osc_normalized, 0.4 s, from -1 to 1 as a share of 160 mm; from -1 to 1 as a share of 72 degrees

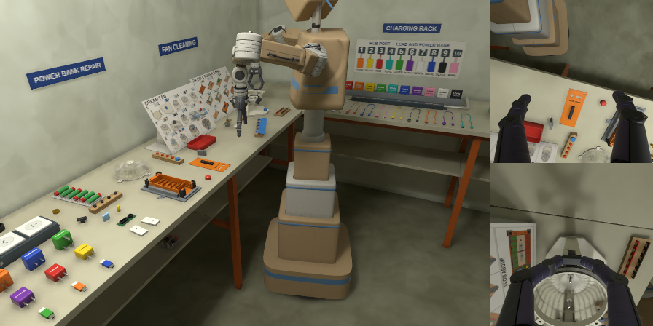R 391 -610 986, 0 -1 -100, -98 21 0, 25, tips 0 -21 145, 0 21 145. L 314 277 1049, 1 0 -100, 0 100 0, 126, tips 0 75 146, 0 -74 147. Base. Camera 28 1648 1587, 18 -87 -46, -98 -18 -4

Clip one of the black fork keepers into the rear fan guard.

[0.000, 0.004, -0.029, 0.000, 0.000, 0.000, 0.84, 0.000, 0.000, 0.000, 0.000, -0.007, -0.013, -0.002, 0.003, 0.000, 0.000, 0.000, 0.000, -1.00, 0.000, 0.000, 0.000, 0.000, 0.000, 0.000, 0.000, 0.000, 0.000]
